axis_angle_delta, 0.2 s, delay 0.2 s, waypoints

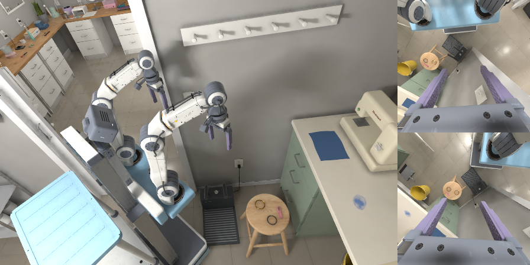R 492 -360 1327, 0 0 -100, 0 100 0, 80. L 506 41 1327, 0 0 -100, 0 100 0, 80. Camera 61 -775 2035, 43 54 -73, 68 -72 -13

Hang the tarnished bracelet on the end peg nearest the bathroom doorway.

right position: 0.0 0.0 -4.4
left position: 0.0 0.0 -4.4
